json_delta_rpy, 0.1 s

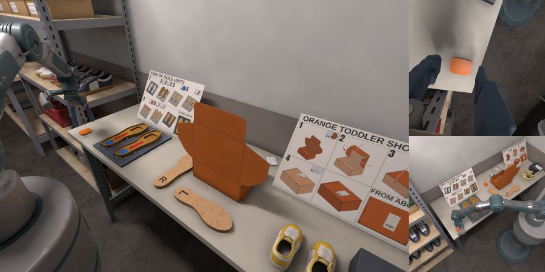R 575 439 77, -14 4 -99, -94 31 15, 68. Base. Camera -56 -512 613, 78 30 -54, 37 -93 1

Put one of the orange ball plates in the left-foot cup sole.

{"arm": {"position": {"x": 1.6, "y": 4.4, "z": -11.9}}}
